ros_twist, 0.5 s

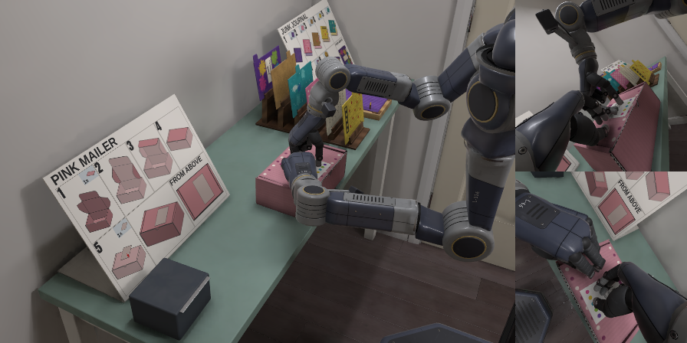R 480 7 101, -34 -11 -94, 84 41 -35, 10, tips 15 36 124, 24 61 127, 7 61 127, -10 40 66, -21 39 59. L 483 70 98, 36 -55 -75, -41 63 -66, 5, tips 16 -38 123, 23 -59 126, 6 -59 126, -10 -40 66, -21 -39 59. Base. Camera 75 1045 815, 40 -73 -56, -88 -48 -1

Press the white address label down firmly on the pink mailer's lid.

right_twist: {linear: {x: -0.026, y: 0.001, z: 0.000}, angular: {x: 0.00, y: 0.00, z: 0.00}}
right_gripper: {position: 0.008}
right_thumb: {thumb_x: 0.000, thumb_y: 0.000, thumb_z: 0.000}
right_index: {index_x: -0.001, index_y: -0.008, index_z: -0.001}
right_middle: {middle_x: 0.000, middle_y: -0.008, middle_z: -0.004}
right_ring: {ring_x: 0.000, ring_y: 0.000, ring_z: 0.000}
right_little: {little_x: 0.000, little_y: 0.000, little_z: 0.000}
left_twist: {linear: {x: 0.000, y: 0.000, z: 0.000}, angular: {x: 0.00, y: 0.00, z: 0.00}}
left_gripper: {position: 0.042}
left_thumb: {thumb_x: 0.000, thumb_y: 0.000, thumb_z: 0.000}
left_index: {index_x: 0.000, index_y: 0.000, index_z: 0.000}
left_middle: {middle_x: 0.000, middle_y: 0.000, middle_z: 0.000}
left_ring: {ring_x: 0.000, ring_y: 0.000, ring_z: 0.000}
left_little: {little_x: 0.000, little_y: 0.000, little_z: 0.000}
cmd_vel: {linear: {x: 0.000, y: 0.000}, angular: {z: 0.000}}
